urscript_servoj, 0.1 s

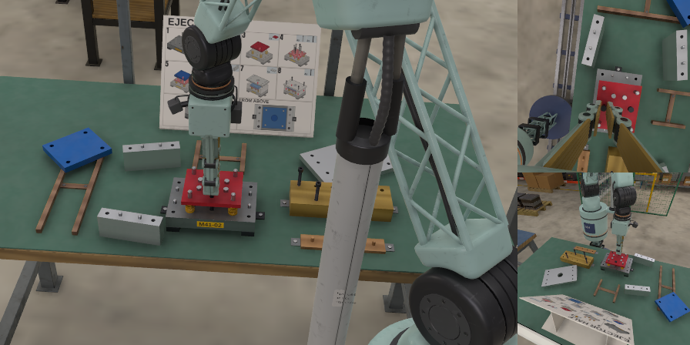R joints -41 33 120 0 27 -49, 514 420 125, 0 -1 -100, 100 0 0, 13. Torso joints 163. Base. Camera -619 326 1069, 78 -1 -63, 3 -100 5
servoj([-0.7158, 0.5739, 2.0998, -0.0047, 0.4747, -0.8524])
rq_move(236)
set_torso([0.163])
set_base([0.000, 0.000, 0.0000])

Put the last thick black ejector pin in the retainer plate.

servoj([-0.7157, 0.5909, 2.1087, -0.0044, 0.4434, -0.8528])
rq_move(245)
